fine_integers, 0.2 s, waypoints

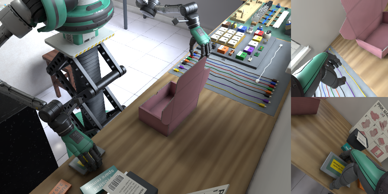R 381 -383 775, 0 0 -100, 99 10 0, 92, tips 15 -7 124, 21 101 125, 4 101 125, -13 101 122, -27 97 106. L 462 280 903, 0 -1 -100, -97 25 0, 39, tips 15 -20 124, 21 -74 125, 4 -74 125, -13 -75 121, -28 -77 110. Base. Camera 846 -684 1535, -43 61 -67, 81 59 2
38115,-38342,77450,21025,23327,-35,9228,1458,-658,12434,2096,10079,12541,379,10061,12519,-1289,10058,12207,-2703,9691,10605,46183,28045,90347,19166,-24816,47,3925,1534,-1984,12401,2090,-7388,12503,427,-7429,12530,-1269,-7517,12145,-2769,-7739,10958,0,0,0

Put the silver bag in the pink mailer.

38094,-38385,77549,21032,23318,-38,8907,1458,-358,12434,2096,9779,12541,380,9762,12520,-1283,10035,12203,-2803,9391,10805,46187,28062,90334,19165,-24814,48,3962,1546,-1952,12406,2093,-7401,12506,423,-7451,12536,-1272,-7585,12141,-2783,-7708,10960,-1,-6,1
